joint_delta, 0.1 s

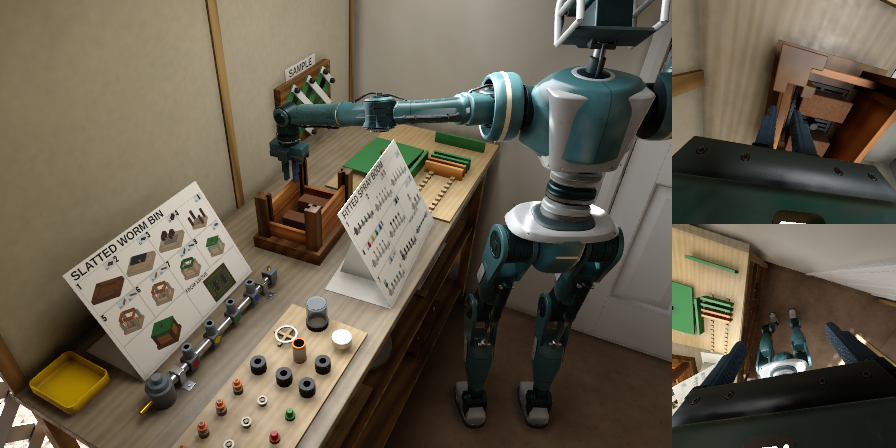R joints 143 25 -112 88 -43 96 -124, 404 -103 1332, 0 0 -100, 0 -100 0, 110. L joints 77 104 -98 50 -74 76 -80, 140 789 999, 0 0 -100, -41 -91 0, 20. Torso joints 489. Base. Camera -1241 632 1835, 80 1 -59, 1 -100 -1

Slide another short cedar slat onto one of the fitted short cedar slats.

L509538581579432559586500 B500500500
